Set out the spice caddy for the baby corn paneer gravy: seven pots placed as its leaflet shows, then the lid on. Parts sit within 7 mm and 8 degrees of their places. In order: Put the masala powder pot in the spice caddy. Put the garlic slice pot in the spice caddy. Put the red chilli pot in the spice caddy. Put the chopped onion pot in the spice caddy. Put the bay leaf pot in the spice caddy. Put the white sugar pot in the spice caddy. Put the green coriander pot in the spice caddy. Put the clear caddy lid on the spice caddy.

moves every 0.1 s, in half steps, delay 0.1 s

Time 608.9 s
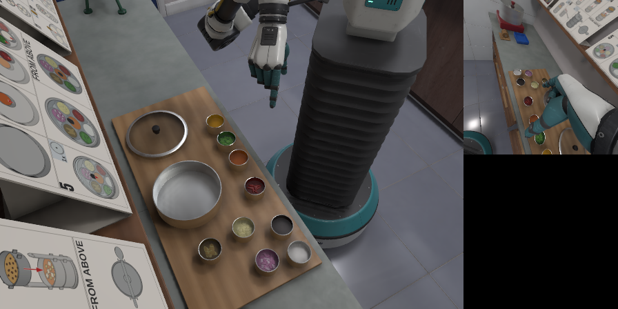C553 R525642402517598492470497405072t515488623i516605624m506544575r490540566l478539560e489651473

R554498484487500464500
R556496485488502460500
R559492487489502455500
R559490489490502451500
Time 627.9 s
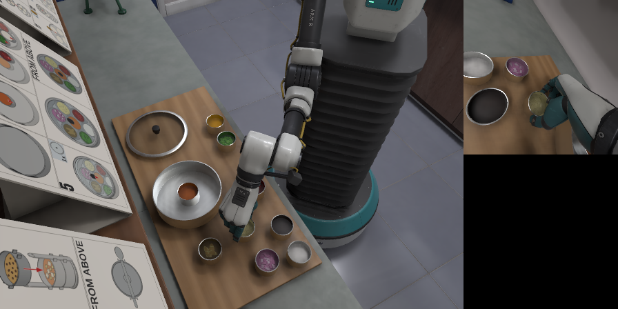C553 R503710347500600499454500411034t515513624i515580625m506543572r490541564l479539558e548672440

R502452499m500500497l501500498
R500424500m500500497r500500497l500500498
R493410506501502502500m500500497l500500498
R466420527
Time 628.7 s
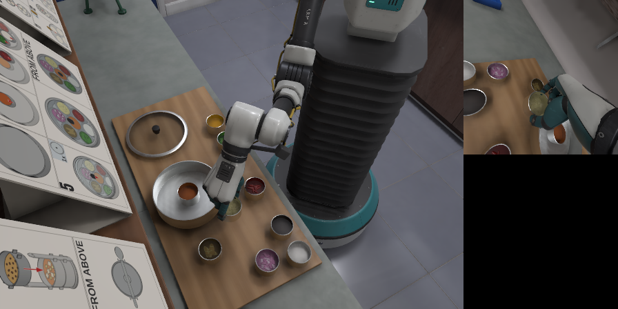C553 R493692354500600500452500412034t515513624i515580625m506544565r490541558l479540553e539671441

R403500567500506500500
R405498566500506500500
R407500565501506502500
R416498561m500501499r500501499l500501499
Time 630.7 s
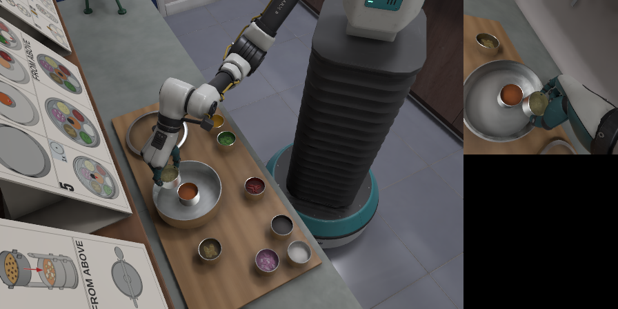C553 R453700381500600500446500416035t515513624i515580625m506545563r490543556l478542551e509670467

R502534501
R502522501
R502514501
R502506501
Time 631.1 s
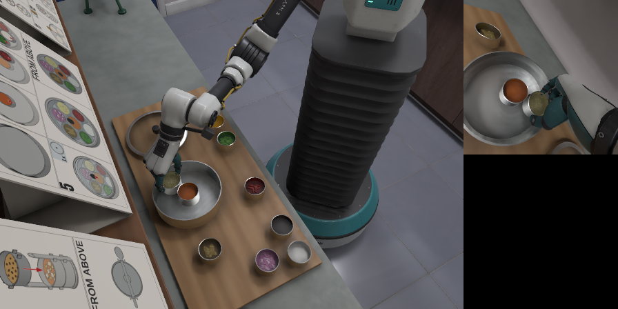C553 R453708381500600500446500416035t515513624i515580625m506545563r490543556l478542551e511672467

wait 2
Rt501512499i501489499
Rt500504500i500496500
Rt500499500i500501500
Rt500497500i500503500
Rt500497500i500503500
hold
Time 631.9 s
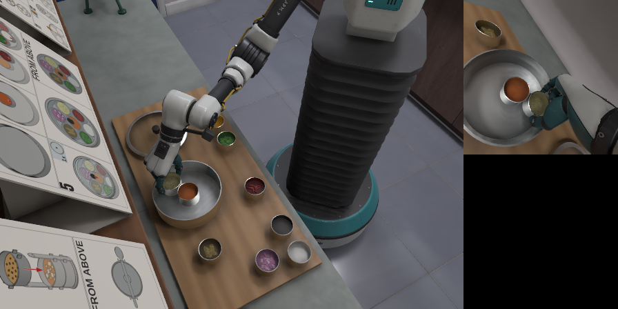C553 R453709381500600500446500416038t515511624i515582625m506545563r490543556l478542551e511672467

R502492501m500499502r500499502l500499501
R504476501m500499505r500497503
R504456501m500499506r500498506l501498505
R513432500500496500500m500500506r500499504l501499503
R525422499500492500500m500500506r500500503l501499506
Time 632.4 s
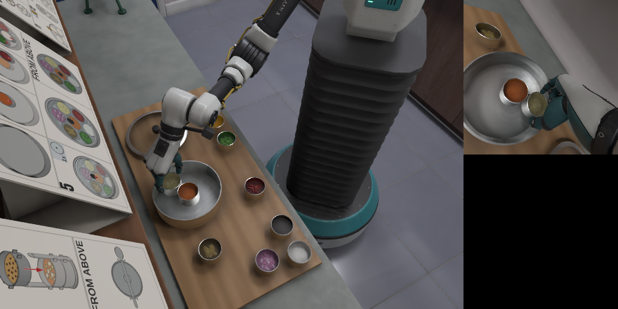C553 R453706381500600500446500416040t515509624i515584625m506544567r490540559l478541552e510671467

R558438497500482500500m500499505r500500502
R589466496500474500500m500499504r500500502l500499504
R611486494500466500500r500500502l500500502
R617494492500464500500r500500502l500500501
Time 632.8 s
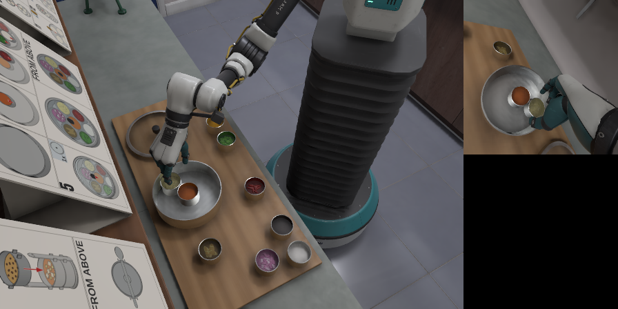C553 R463695381500600500455500411040t515509624i515584625m506543573r490540563l479540558e511672469

R617496492500462500500r500500502
R617500494502462499500r500500502
R611500494500464500500
R609506495500464500500
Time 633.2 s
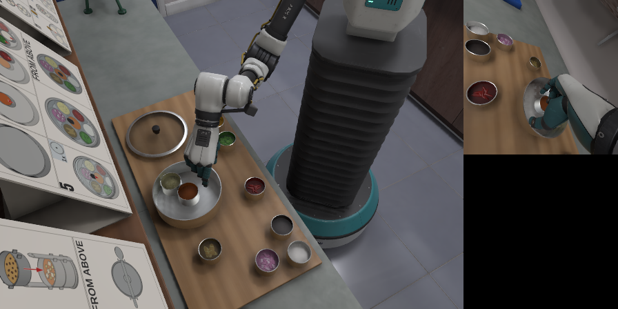C553 R485695379499600500478500402040t515509624i515584625m506543574r490540565l478539559e521678468

R599510496500468500500
R586512495502474499500
R572514495501482498500
R558514497499488498500
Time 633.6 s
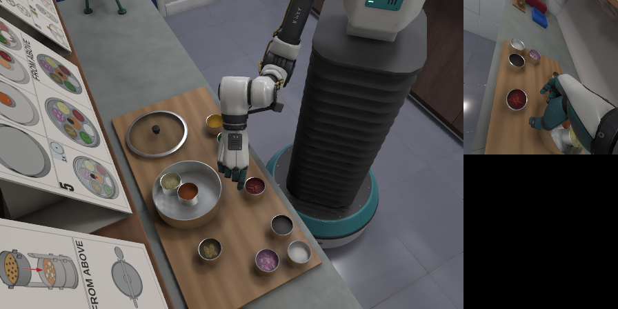C553 R504697378499600500499500400040t515509624i515584625m506543574r490540566l478539559e534682466

R535508498
R516500499500496500500
hold
hold
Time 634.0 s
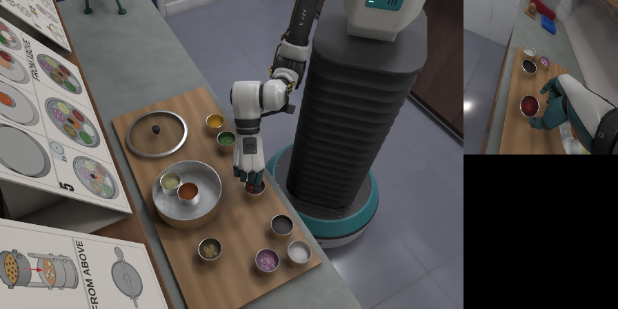C553 R511699377500600500505500400040t515509624i515584625m506543574r490540566l478539559e541684465

hold
R501512502t500497500i500504500
R501526502
R501538502
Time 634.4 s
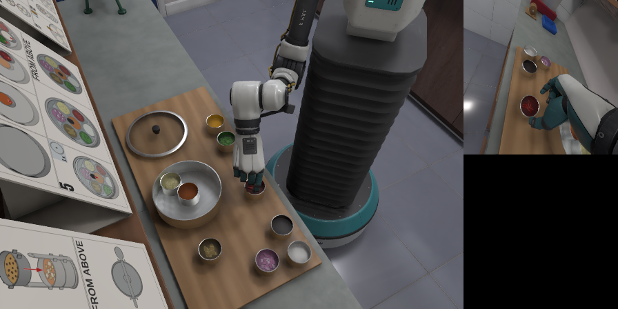C553 R511700377500600500506500400040t515509624i515584625m506543574r490540566l478539559e541684465

R501540502
R502536501
R502526501
R502514501
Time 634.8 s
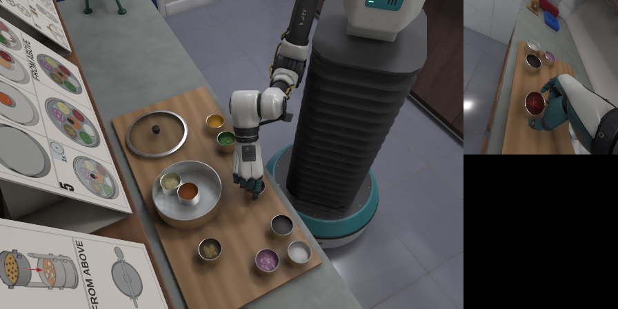C553 R511708377500600500506500400044t515506624i515587625m506543574r490540566l478539559e542685468

hold
hold
hold
Rt500511500i500488500
Rt500504500i500496500
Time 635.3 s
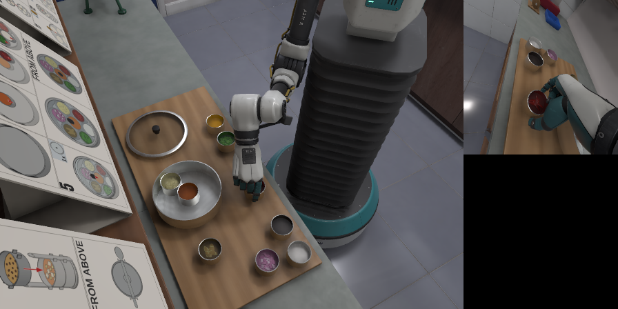C553 R511710378500600500505500400044t515506624i515587625m506543574r490540566l478539559e542685468

Rt500504500i500496500
Ri501498500
Rt500506500i501491500m500500499r500500499l500500499
Rt501512499i502486499m500500497r500500497l501500497
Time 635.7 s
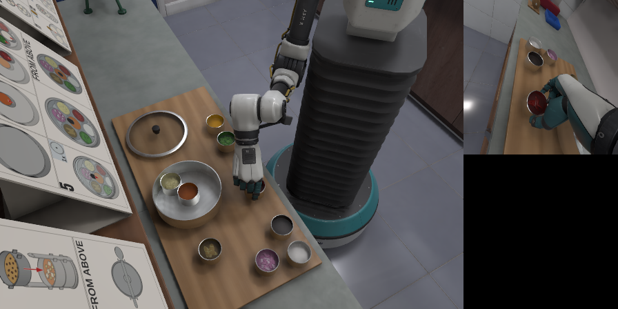C553 R511710378500600500505500400036t515511624i515582625m506543574r490540566l478539559e542685468

R502486499t501514498i501486498
R502466499t501516498i501486498m500500497r500500497
R502444499500506500500t501516498i501485498m500500497r500500497l500500498
R502432501500516500500m500500497l500500498
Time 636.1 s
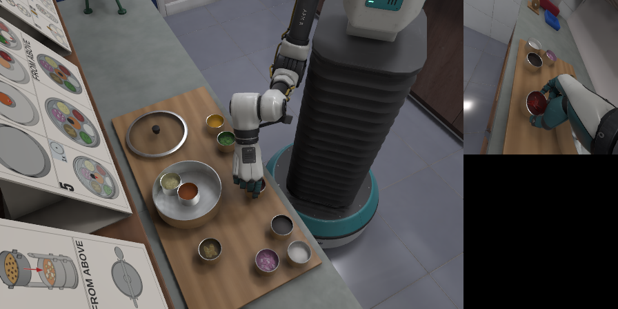C553 R511708377500600500505500400033t515513624i515578625m506543571r490540563l479540556e542685468

R501434502500526500500m500500497r500500497l500500498
R495442504500534500500m500500497r500500497l500501498
R487454506500540500500
R475466507500542500500m500500497r500501498l500501498
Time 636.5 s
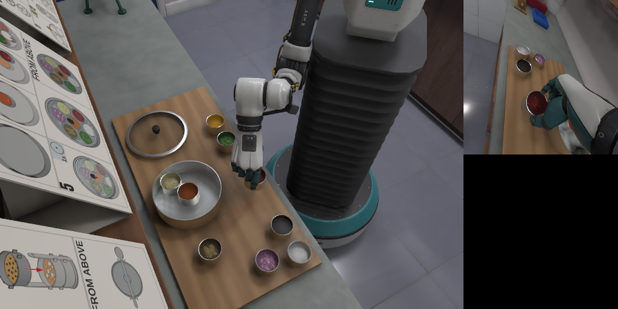C553 R510696378500600500491500400033t515513624i515579625m506543567r491540559l479540554e544684464

R467478508501542502500
R463490509501542502500
R464496511500542500500m500501498r499501499l500501499
R466498510500542500500
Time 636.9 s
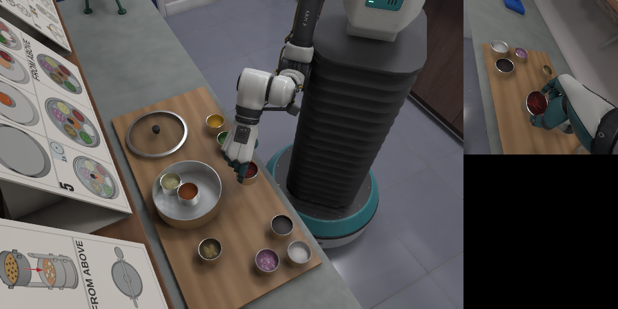C553 R503692379500600500460500408033t515513624i515579625m506543565r491541558l479541552e544683462

R466498510501542502500
R466498510501542502500m500501499r500501499
R466498510501540502500
R466498510500542500500
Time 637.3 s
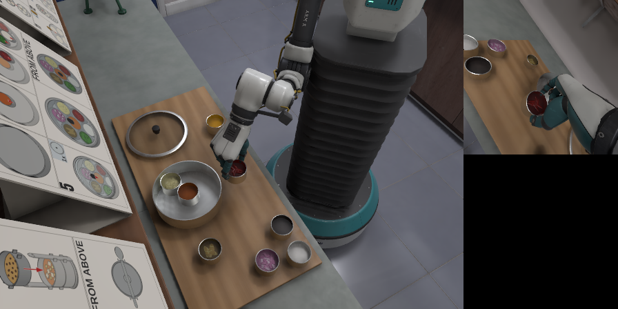C553 R497692381500600500439500421034t515513624i515579626m506545563r490542557l478542551e544683461

R466498510500542500500
R466498510501542502500
R466498510501542502500
R466498510501542502500
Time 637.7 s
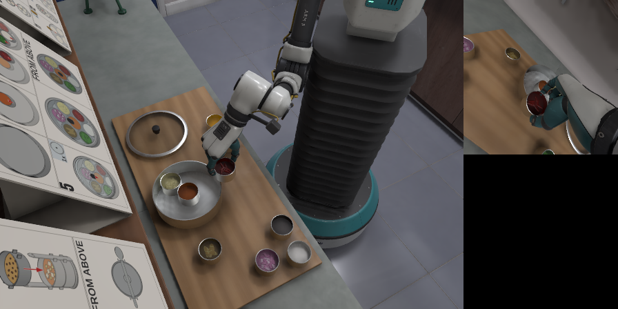C553 R490693383500600500419500441034t515513624i515579625m506545562r490542556l478542551e542682459

R466496510498542501500
R466498510498540501500
R464498511500542500500
R462498511501542502500
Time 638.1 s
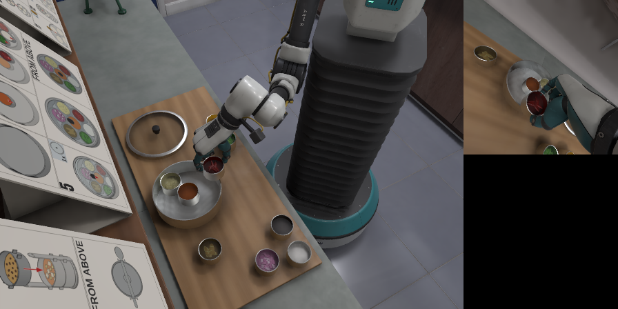C553 R483693384500600499406500466034t515513624i515579626m506545562r490542556l478542551e540680457

R460498512501542502500
R460498512500542500500
R458498513500540500500
R453496512500536500500
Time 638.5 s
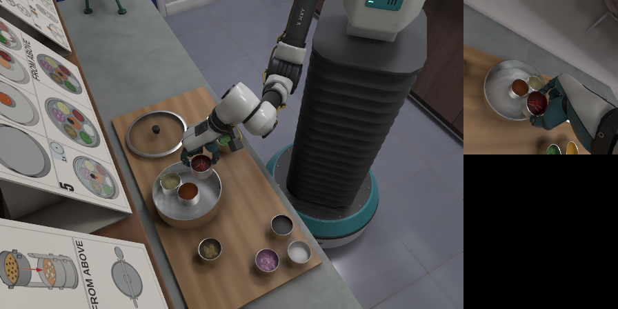C553 R475693387500600500400500493034t515513624i515579626m506545562r490542556l478542551e535677453

R464498511500526500500
R479496506500514500500
R497496503
hold
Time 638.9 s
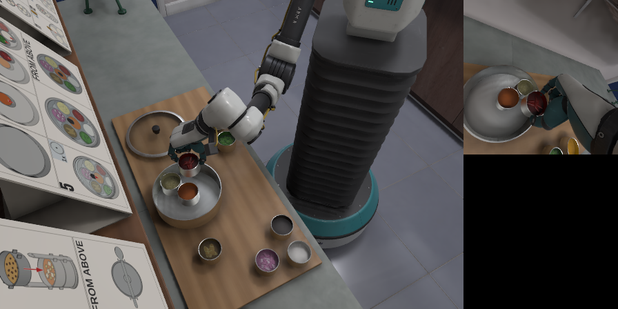C553 R467694388500600500401500512034t515513624i515579626m506545562r490542556l478542551e530674451

R505496503501500502500
hold
R502496501
R502498499
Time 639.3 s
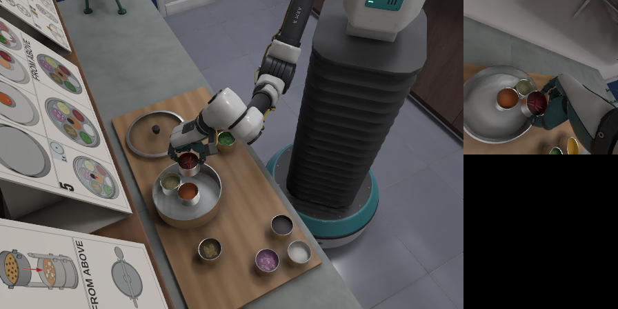C553 R467694389499600500401499512034t515513624i515579626m506545562r490542556l478542551e530674451

R502506499
R504518501499500498500
R505526503
R504530505
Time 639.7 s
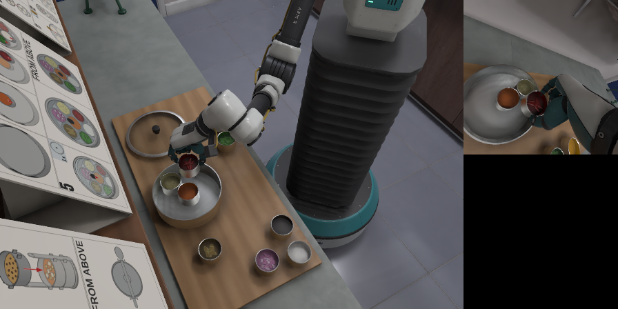C553 R467695388500600500401500512034t515513624i515579626m506545562r490542556l478542551e530675451

R502534506
R501540504
R502540501
R502534499
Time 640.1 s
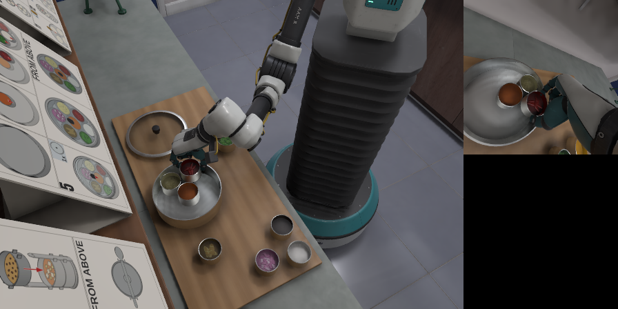C553 R467703389500600500401500512034t515513624i515579626m506545562r490542556l478542551e531676453

R502522501
R502514501
hold
R502500501
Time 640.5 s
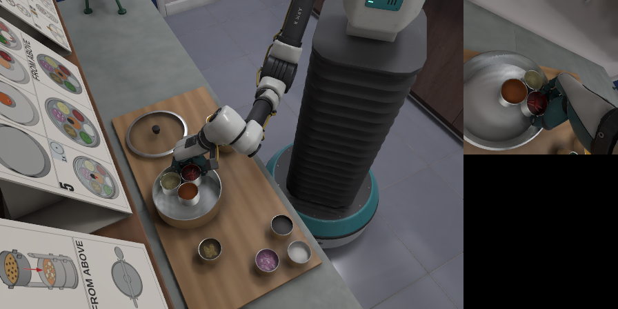C553 R467709389500600500401500512034t515513624i515579626m506545562r490542556l478542551e532677454

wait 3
Rt502512499i501489499
Rt500504500i500496500
Rt500499500i500501500
Rt500497500i500503500
Rt500496500i500504500
hold
Rt500499500m500499502r500499502l500499501
Rm500499507r500500504l501498503
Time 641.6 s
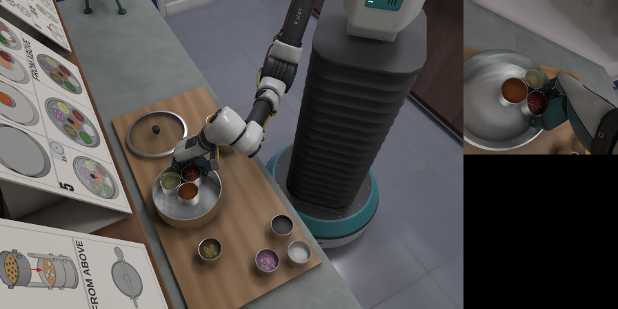C553 R467709389500600500401500512040t515509624i515583626m506545562r490542556l478542551e532677454

R502492501t500501500m500498507r500499503l501497504
R502474501m500499507r500499506l501499505
R504452499498498501500m500500505
R514428485496494501500m500500504r500499504l500500503
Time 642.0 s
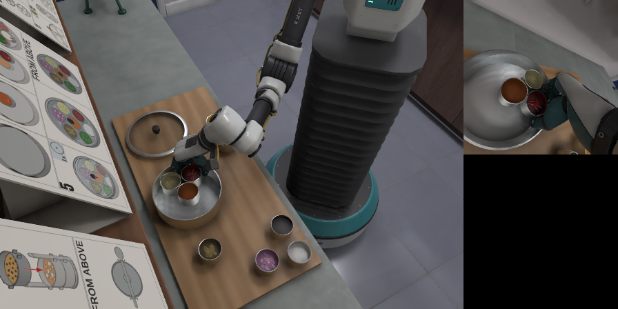C553 R467708389500600500401500512039t515509624i515583626m506543570r490541561l479539555e532677454

R530422468492488500500r500500502
R554442442488482502500r500500502l500500502
R570472421484474501500m500500501
R581494407479470500500l500500501
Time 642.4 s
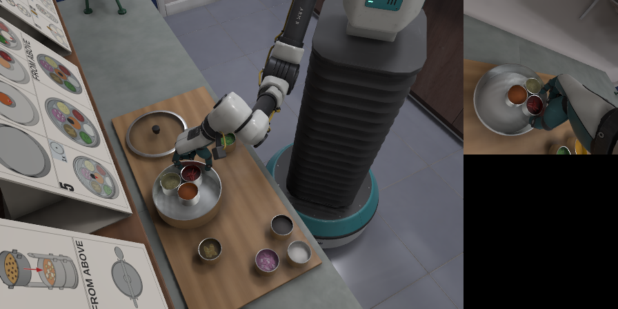C553 R472695383500600495400500505039t515509624i515583626m506543574r490540565l479539558e534675450

R580496405477468499500
R580496405474466497500
R579496408475466495500
R579498408475464495500
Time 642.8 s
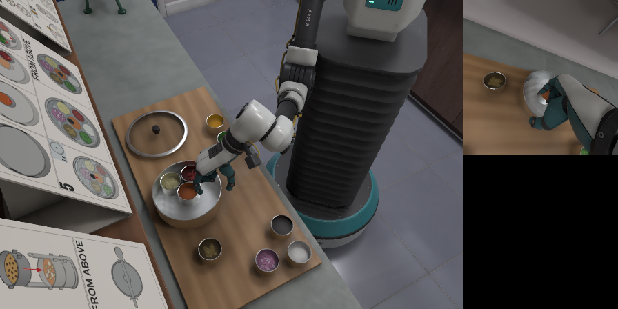C553 R487695364503598481401500484039t515509624i515583626m506543574r490540566l478539559e545675444

R579498408475466493500
R578502406477466492500
R575502409479468492500
R568508415481472491500
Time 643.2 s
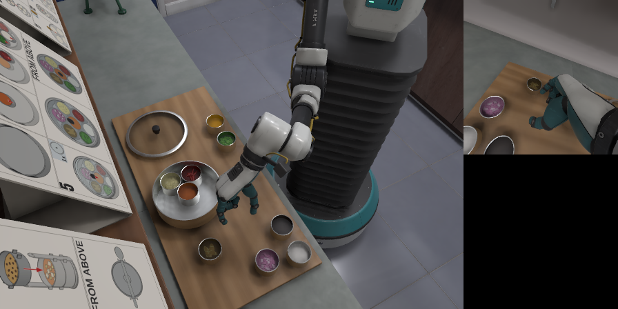C553 R502695345513594468407500462039t515509624i515583626m506543574r490540566l478539559e552672440

R561512425483478493500
R551518441488482493500
R542516452490486495500
R524510474
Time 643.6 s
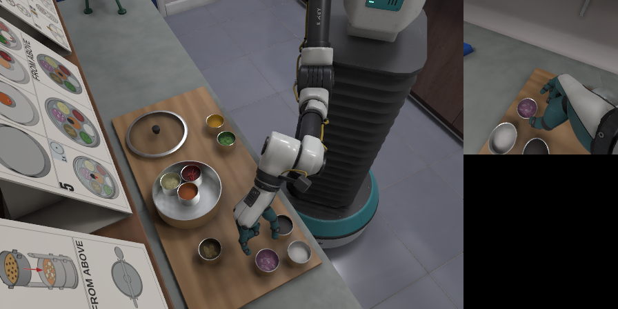C553 R515697330523589462415500448039t515509624i515583626m506543574r490540566l478539559e555668435

hold
R502498501
hold
hold
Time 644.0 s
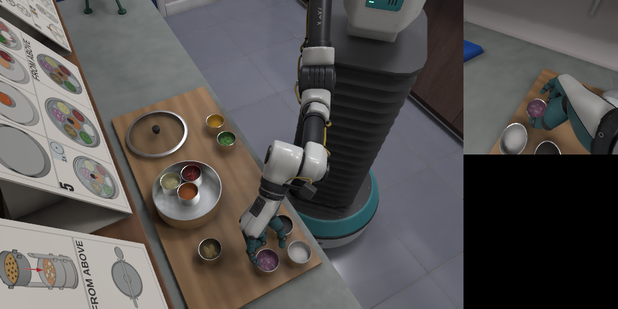C553 R518699326526588460416500445039t515509624i515583626m506543574r490540566l478539559e555667433

R500512500t500497500i500504500
R500526500502500501500
R501538502
R501538502
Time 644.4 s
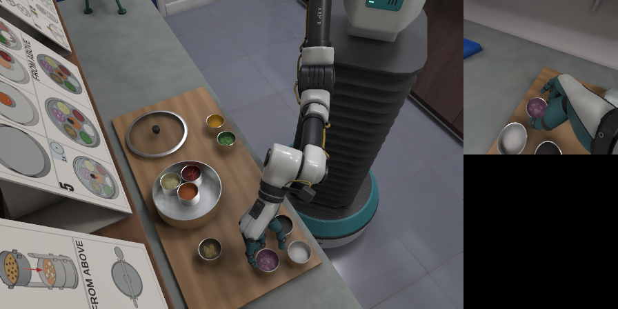C553 R517703326526589461417500445043t515507624i515587626m506543574r490540566l478539559e555667433

R501536502
R502528501
R502514501
hold
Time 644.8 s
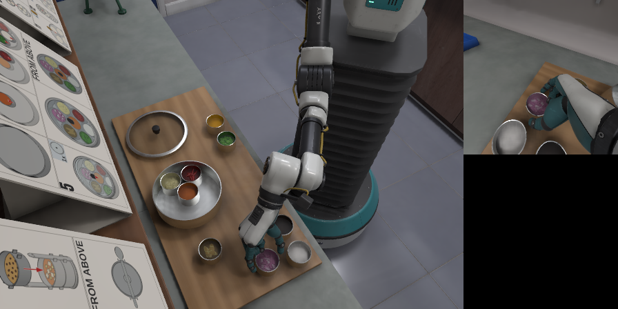C553 R517709326526589461417500445044t515507624i515587626m506543574r490540566l478539559e554667434

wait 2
Rt500511500i500490500
hold
Ri500490500
Rt501502500i501499500m500500499
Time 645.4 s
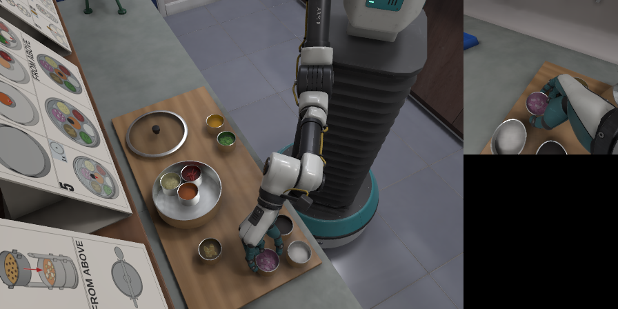C553 R517710326525589461416500445035t515513625i515581626m506543574r490540566l478539559e554667434

Rt501507499i501493499m500500497r500500498l501500498
Rt501513498i502488498r500500497
R502486501m500500497l501500497
R502466501t500516498i501485498m500500497r500500497
R501438502500504500500m500500497r500500497l501500498
R499412504500508500500t501515498m500500497l500500498
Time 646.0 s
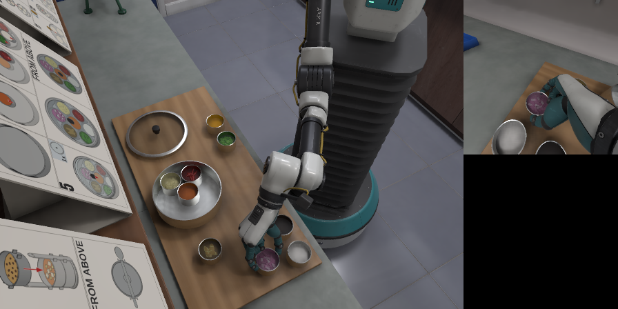C553 R517708326525589461416500445033t515514624i516581625m506543570r490540563l479539557e555667434

R480412516500516500500m500500497r500500497l500500498
R449434538500524500500
R419466558500532500500m500500497r500501497l500501498
R407488565500536500500
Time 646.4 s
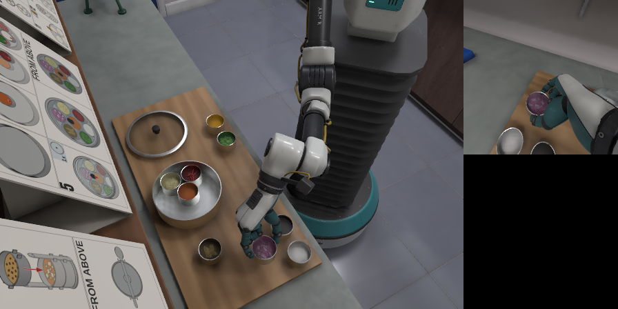C553 R513693329522588459411500454033t515514624i515581625m506543567r490540559l479539554e555667433

R408498563500538500500
R417500558500540500500m500501498r499501498l500501498
R426500553500542500500
R433498549500542500500
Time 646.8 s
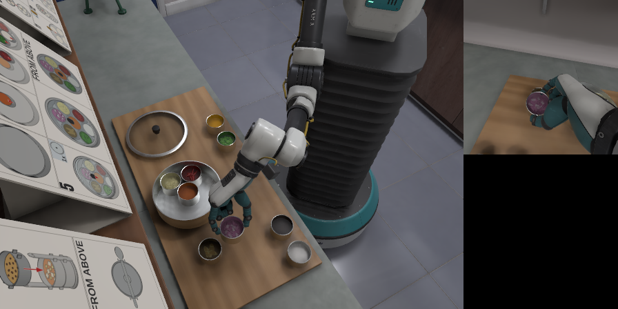C553 R494693341511588454403500477033t515514624i515581625m506544564r490541557l479540552e548671439

R437500546501542502500m500501499r500502499l500501499
R440500543501540502500
R443500540500540500500
R449496538500542500500
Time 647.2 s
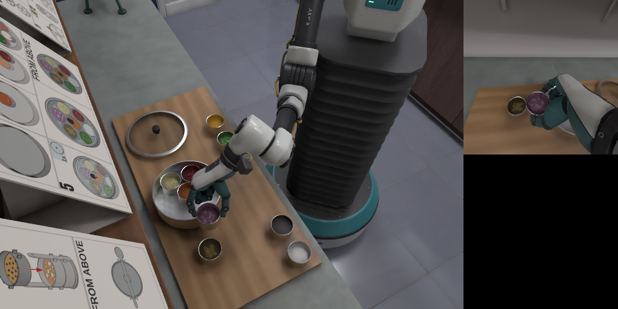C553 R481693350498588453400500504034t515514624i515581625m506545563r490543556l478542551e543672441

R450498536500542500500
R453496533500542500500
R453498533500542500500
R456498534501542502500
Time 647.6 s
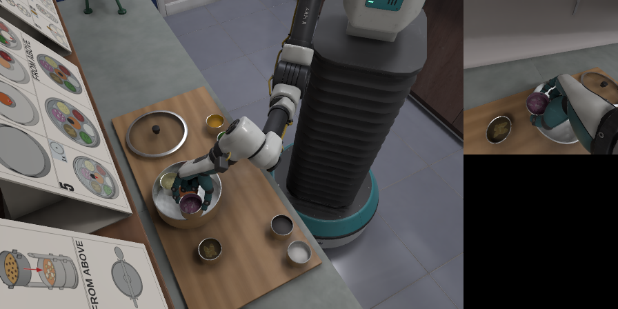C553 R470694356486588455405501531034t515514624i515581625m506545563r490543556l478542551e538670440

R457498532501542502500
R457496532500540500500
R457496530500540500500
R459498529500536500500
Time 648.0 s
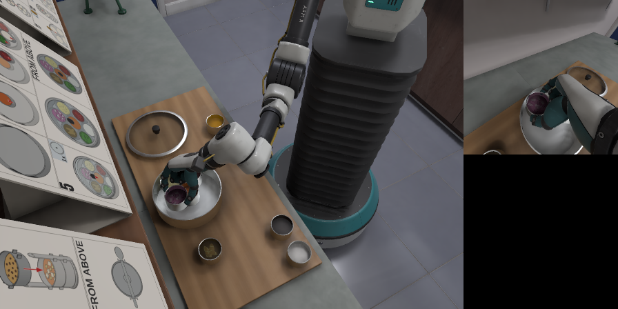C553 R461694363473588461417500557034t515514624i515581625m506545563r490543556l478542551e534665436

R470498524502526499500
R484496515500514500500
hold
R502494501
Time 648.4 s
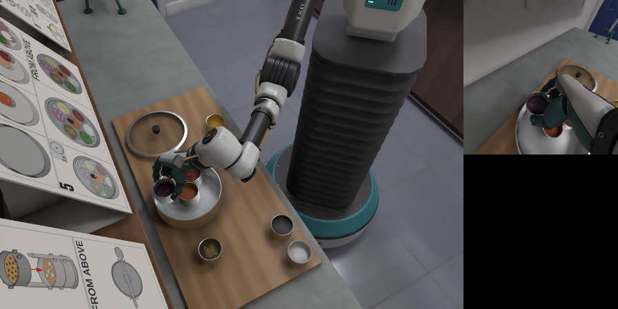C553 R454694367467588466429501571034t515514624i515581625m506545563r490543556l478542551e530661434

hold
hold
hold
R504508499
R507518496502498499500
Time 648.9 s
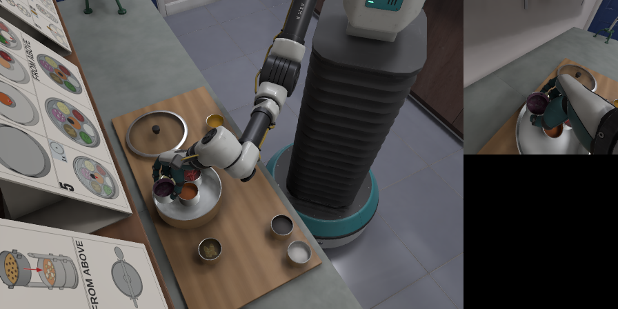C553 R454694367467588466429501571034t515514624i515581625m506545563r490543556l478542551e530661434

R505526496
R501526498
R500534500
R501538502
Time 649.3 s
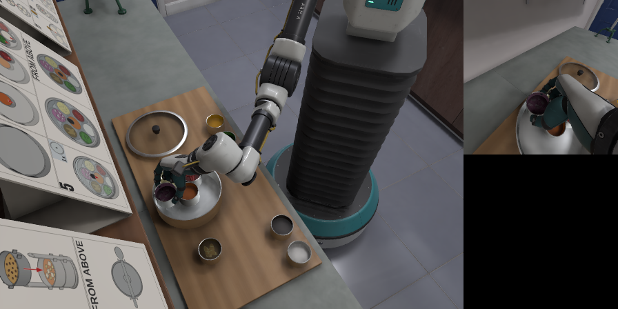C553 R454699366468589467429500570034t515514624i515581625m506545563r490543556l478542551e530660433

R502538501
R502530501
R502522501
R502514501
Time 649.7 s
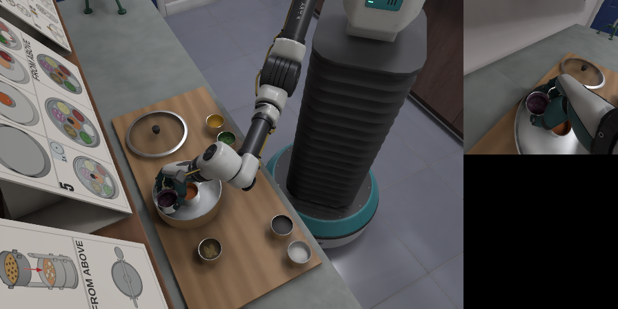C553 R454707366467589467429500570034t515514624i515581625m506545563r490543556l478542551e530660433

Rt502515498
hold
hold
Rt501508500i501492500
